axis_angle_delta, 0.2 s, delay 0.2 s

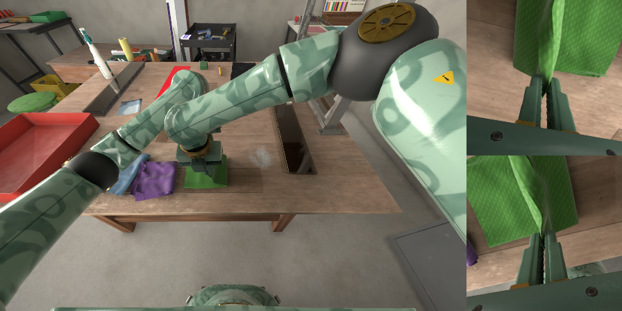R 461 79 91, 13 -7 -99, 0 -100 7, 4. L 568 86 94, 1 -10 -99, 0 99 -10, 8. Base. Head 0 50. Camera 182 1 498, 64 0 -77, 0 -100 0

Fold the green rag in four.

right position: -0.1 3.9 -2.7; rotation: -0.98 -0.08 0.20 2.1; gripper: 0.2
left position: -0.1 3.8 -2.8; rotation: -1.00 0.01 -0.01 2.3; gripper: 0.6
